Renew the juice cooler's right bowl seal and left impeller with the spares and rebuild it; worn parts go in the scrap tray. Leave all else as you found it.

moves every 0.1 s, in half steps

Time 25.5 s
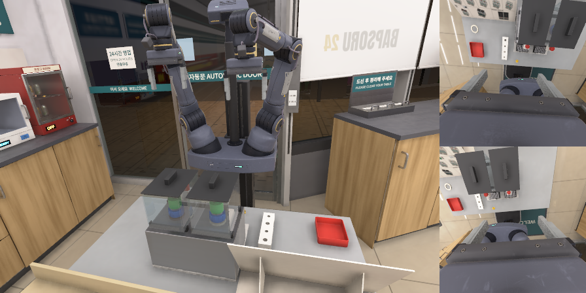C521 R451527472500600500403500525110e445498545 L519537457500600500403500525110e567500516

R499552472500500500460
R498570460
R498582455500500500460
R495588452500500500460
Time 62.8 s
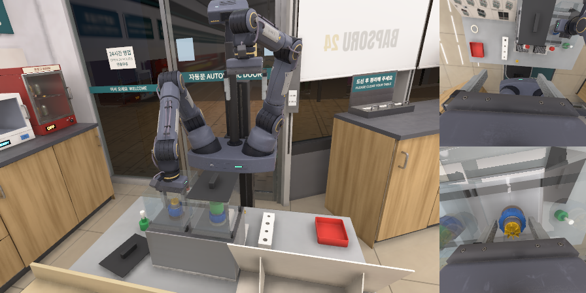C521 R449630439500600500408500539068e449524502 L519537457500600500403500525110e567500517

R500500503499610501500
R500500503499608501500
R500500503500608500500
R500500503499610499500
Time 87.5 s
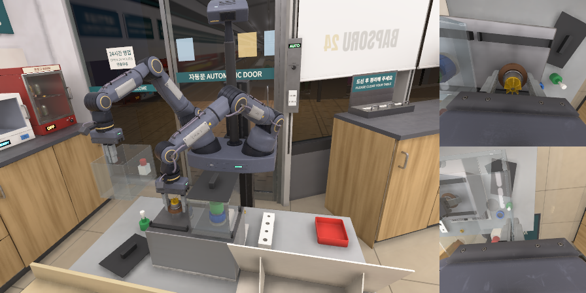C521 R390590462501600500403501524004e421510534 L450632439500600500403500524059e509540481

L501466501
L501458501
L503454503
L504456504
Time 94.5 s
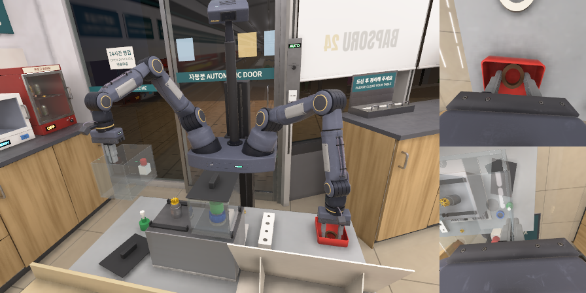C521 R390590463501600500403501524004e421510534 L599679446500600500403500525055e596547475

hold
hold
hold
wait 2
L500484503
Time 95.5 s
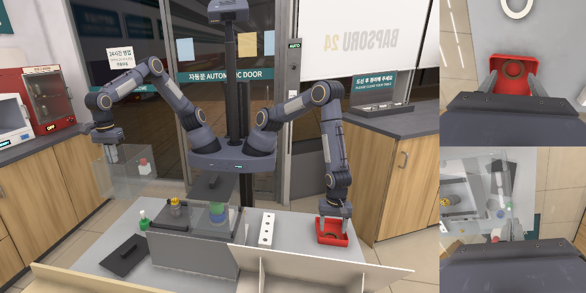C521 R390590463501600500403501524004e421510534 L599669444501600500403501524067e595539478

L490476461501492501500
L485490434500488503500
L481496412500486500500
L478496400499484499500
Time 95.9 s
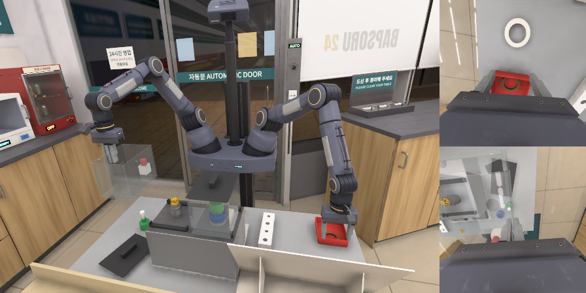C521 R390590463501600500403501524004e420510534 L596667429500600500401500515076e591542475

L479496405500484500500
L483496419499486501500
L486498438499490501500
L493502463499494499500
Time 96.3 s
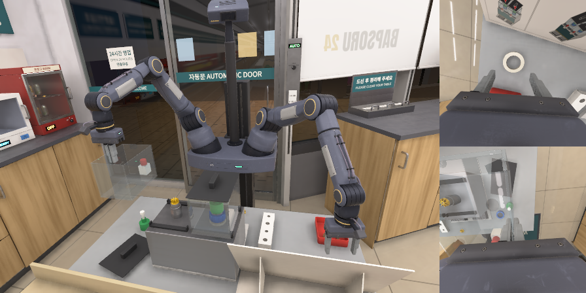C521 R390590463501600500403501524004e421510534 L593666412500600500400499506076e586550468

L496506483
hold
hold
L501500501
hold
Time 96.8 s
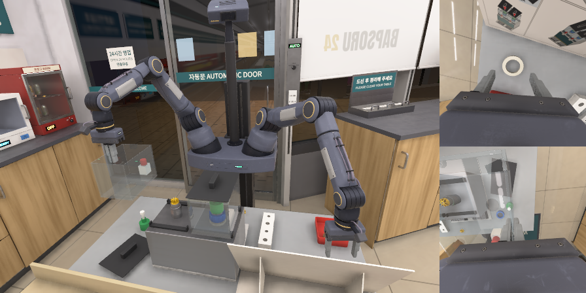C521 R390590463501600500403501524004e421510534 L592667411500600500400500506076e585552467

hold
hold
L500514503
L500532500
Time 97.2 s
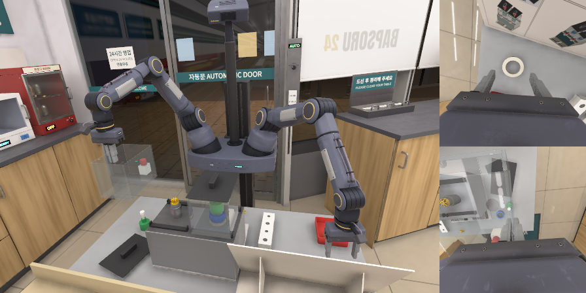C521 R390590463501600500403501524004e420510534 L592669411500600500400500506076e585552467

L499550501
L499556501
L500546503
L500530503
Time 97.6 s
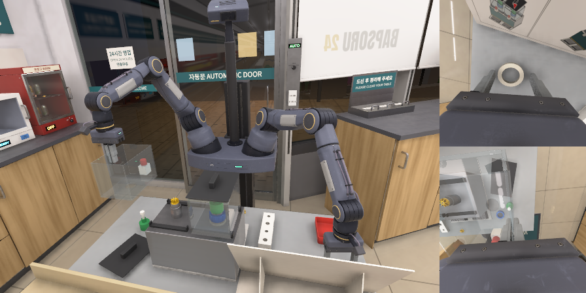C521 R390590463501600500403501524004e420510534 L592679411500600500400500506076e585561464

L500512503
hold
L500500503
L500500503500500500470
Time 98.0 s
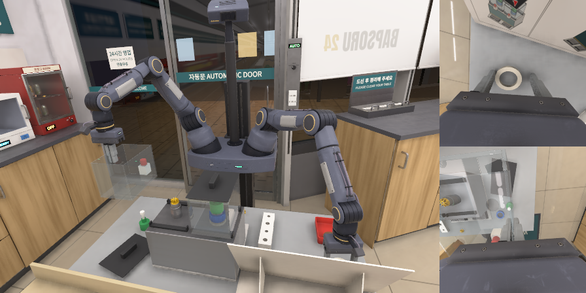C521 R390590463501600500403501524004e420510534 L592680411500600500400500506076e585562464

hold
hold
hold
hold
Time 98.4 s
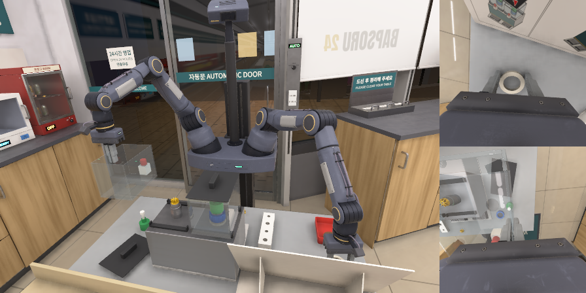C521 R390590463501600500403501524004e420510534 L592680411500600500400500506048e585562464

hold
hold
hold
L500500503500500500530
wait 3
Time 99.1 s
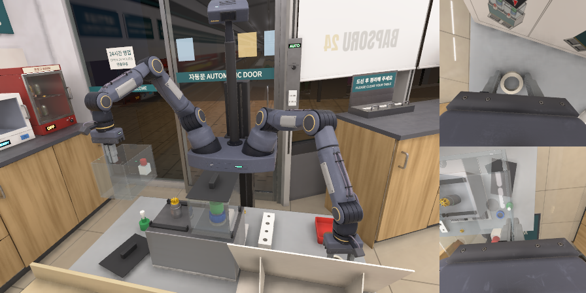C521 R390590463501600500403501524004e420510534 L592680411500600500400500506060e585562464

hold
hold
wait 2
L500498508
L502498518
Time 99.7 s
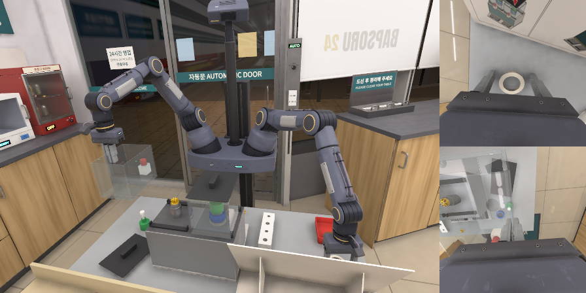C521 R390590463501600500403501524004e420510534 L592680411500600500400500506076e585562464

L502498524
L502500524
L501500520e507504501
L500500511
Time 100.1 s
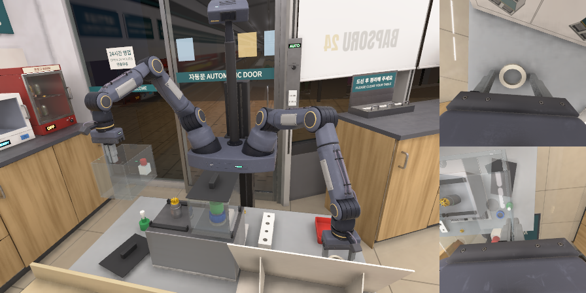C521 R390590463501600500403501524004e420510534 L593680415500600500400500506076e586560465

hold
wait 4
L502500504500500500470
hold
hold
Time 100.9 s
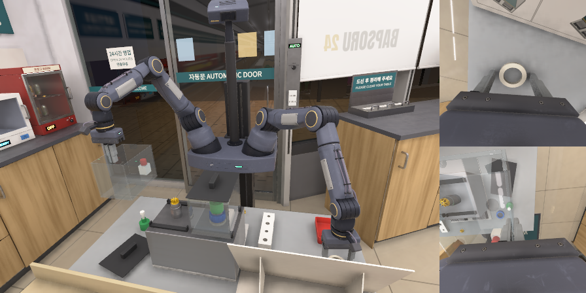C521 R390590463501600500403501524004e420510534 L593680416500600500400500506076e587559465

hold
hold
hold
hold
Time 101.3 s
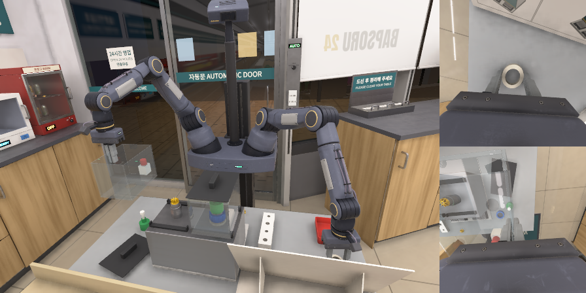C521 R390590463501600500403501524004e420510534 L593680416500600500400500506046e587559465

hold
L497484503
L494464503
L479440505
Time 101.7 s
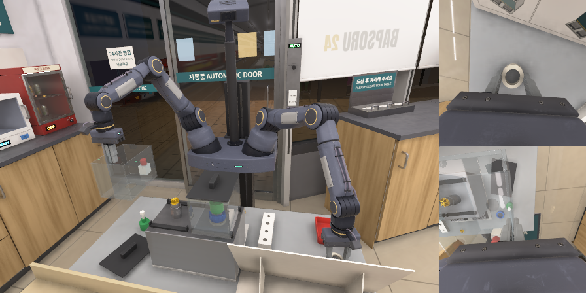C521 R390590463501600500403501524004e421510534 L592677416500600500400500506047e586556466

L459426509499502501500
L440418512
L431418516500502500500
L426416516501504501500
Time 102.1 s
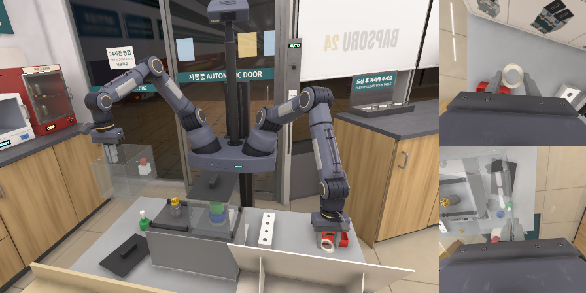C521 R390590463501600500403501524004e421510534 L581660418500600499400500507047e580541470

L426418516
L426418516500502500500
L424416514500502500500
L426416516500504500500
